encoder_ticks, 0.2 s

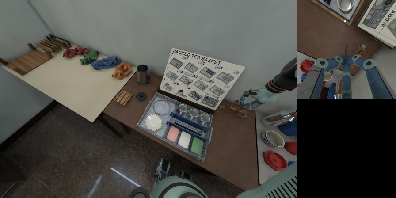R joints 11 25 85 1 62 -12, 520 -102 214, -1 -1 -100, 100 2 -1, 0, tips 0 -9 146, 6 4 145, -6 4 145. Torso joints 263. Base. Head 28 58. Camera 34 243 698, 47 25 -85, 48 -88 0
2171,2336,3015,2060,2753,1906,0,0,-9,146,6,4,145,-6,4,145,263,0,0,2048,2371,2704

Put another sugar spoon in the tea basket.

2131,2271,3125,2060,2711,1945,7,0,9,135,-11,-10,132,8,-9,134,263,0,0,2048,2371,2705
